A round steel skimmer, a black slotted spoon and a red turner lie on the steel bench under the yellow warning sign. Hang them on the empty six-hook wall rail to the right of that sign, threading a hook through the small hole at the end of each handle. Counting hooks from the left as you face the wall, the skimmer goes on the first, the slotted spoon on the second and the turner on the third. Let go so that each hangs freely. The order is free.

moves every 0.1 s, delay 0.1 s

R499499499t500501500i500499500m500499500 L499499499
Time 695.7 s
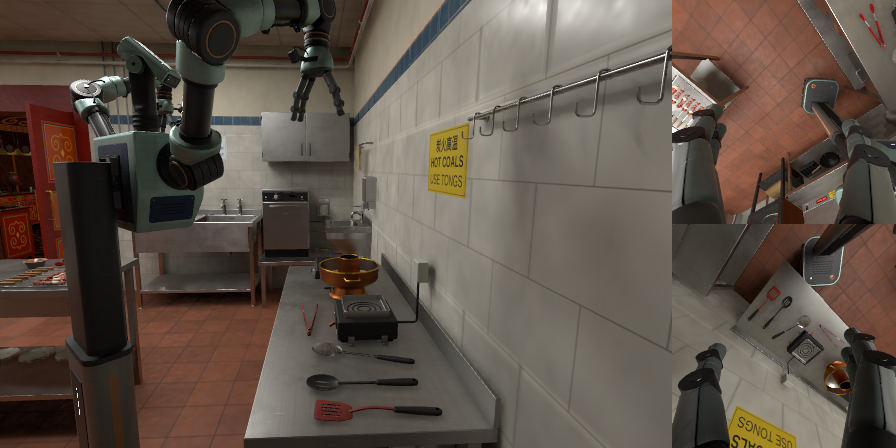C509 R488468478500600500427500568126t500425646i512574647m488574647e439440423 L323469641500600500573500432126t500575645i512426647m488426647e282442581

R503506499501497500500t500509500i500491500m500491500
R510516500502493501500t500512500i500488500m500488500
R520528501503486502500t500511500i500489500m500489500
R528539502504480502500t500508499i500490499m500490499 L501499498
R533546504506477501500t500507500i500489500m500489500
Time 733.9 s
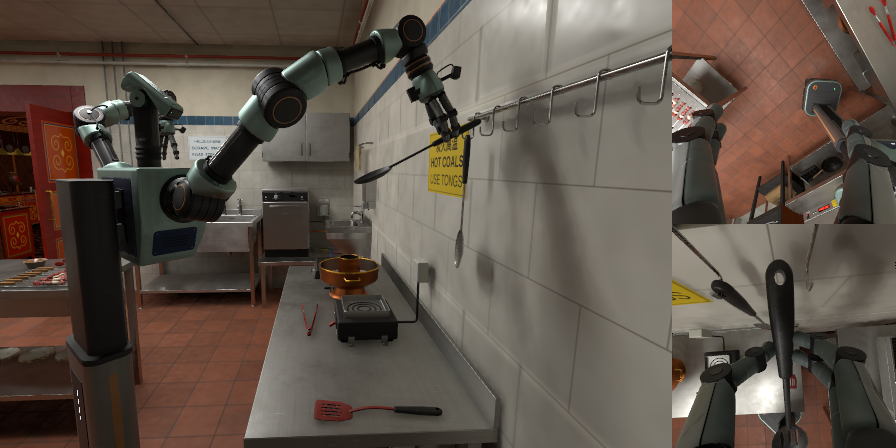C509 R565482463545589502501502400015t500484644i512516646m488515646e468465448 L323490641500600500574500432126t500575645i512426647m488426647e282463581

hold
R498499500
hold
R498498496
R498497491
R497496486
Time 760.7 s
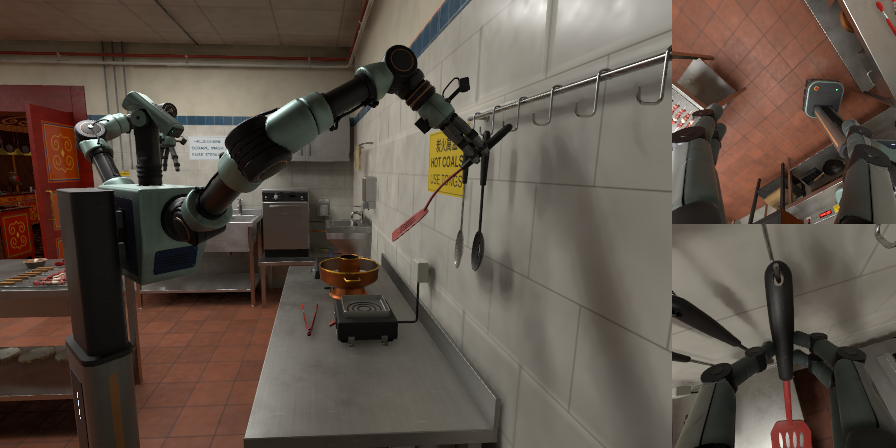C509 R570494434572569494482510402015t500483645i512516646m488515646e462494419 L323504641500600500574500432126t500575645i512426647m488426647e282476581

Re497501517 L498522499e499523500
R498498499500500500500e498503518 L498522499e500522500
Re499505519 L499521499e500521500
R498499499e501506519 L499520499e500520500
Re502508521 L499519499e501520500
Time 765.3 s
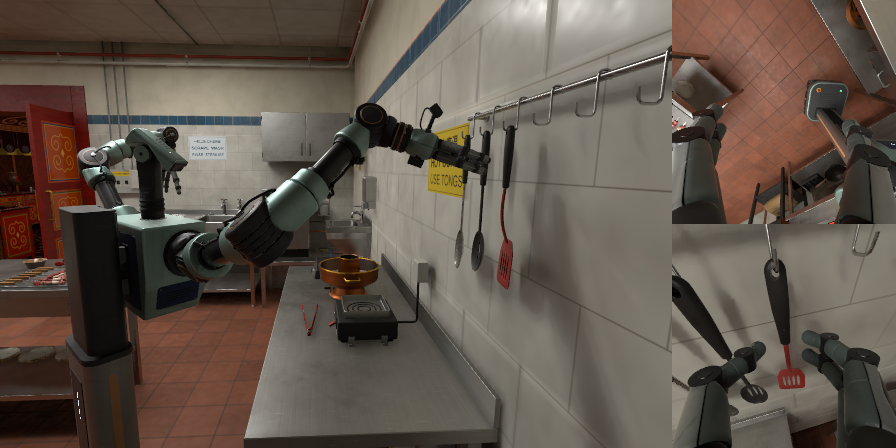C509 R569499433593535487483506402039t500471645i512527646m488528647e462530411 L323526640500600500574500432126t500575645i512426647m488426647e282500581

R468501495502499514500
R473501495502499511500
R480501495501499508500
R489500497500500505500
hold
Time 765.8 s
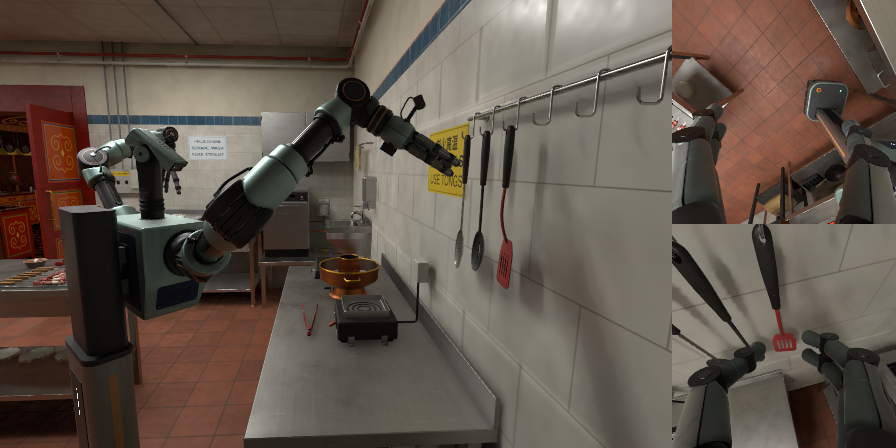C509 R554500432583554490484506402039t500471645i512527646m488528647e455522409 L323526641500600500574500432126t500575645i512426647m488426647e282500581

hold
R500500499
hold
hold
hold
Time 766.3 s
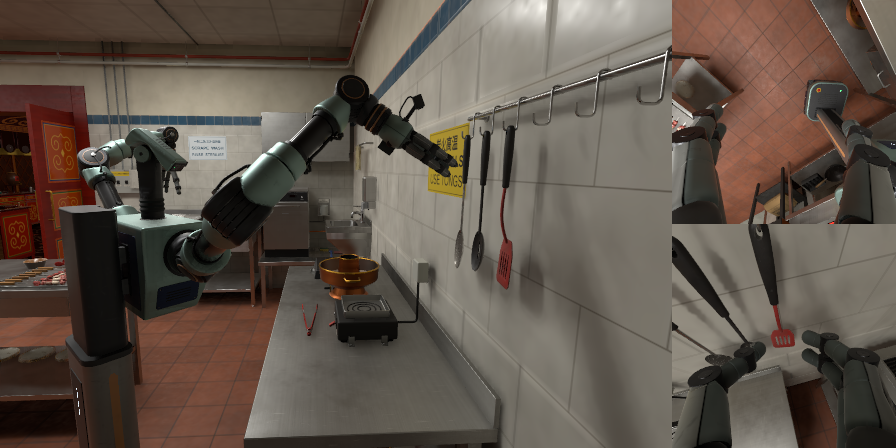C509 R554501431582556489483506402039t500471645i512527646m488528647e454521409 L323526641500600500574500432126t500575645i512426647m488426647e282500581

hold
hold
hold
hold
hold
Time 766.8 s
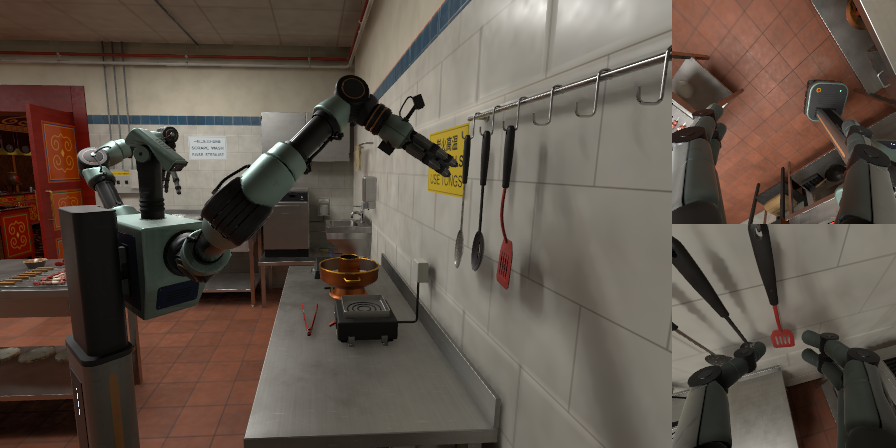C509 R554501431582556489483506402039t500471645i512527646m488528647e454521409 L323526641500600500574500432126t500575645i512426647m488426647e282500581

hold
hold
hold
hold
hold
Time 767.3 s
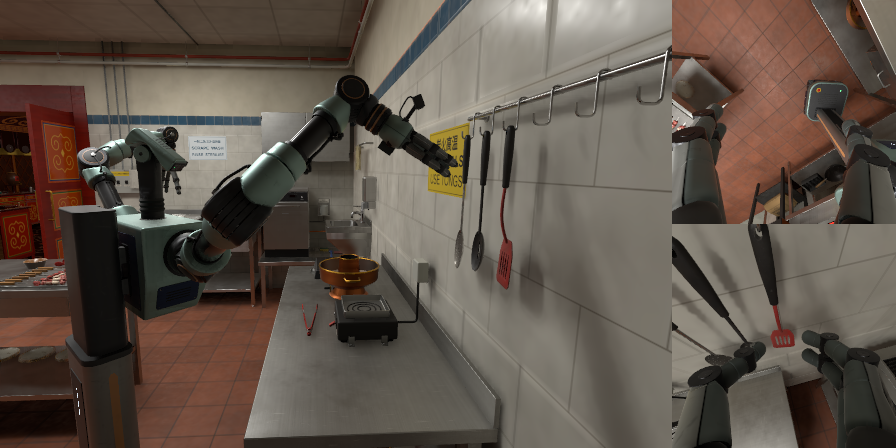C509 R554501431582556489483506402039t500471645i512527646m488528647e454521409 L323526641500600500574500432126t500575645i512426647m488426647e282500581

done
